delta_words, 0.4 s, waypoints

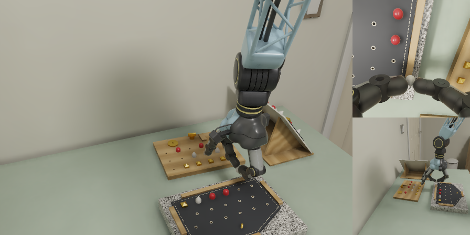R 159 561 677, -3 100 6, -46 -7 89, 6, tips 0 -17 158, 30 98 175, 0 13 160, -30 98 175. Camera 640, 0 52 86, 100 0 0

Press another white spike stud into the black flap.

R right 1 down 6 near 33 tipnear 1 cw 5 tipright 1 close 6t500507496i500497501m500489494r500497501
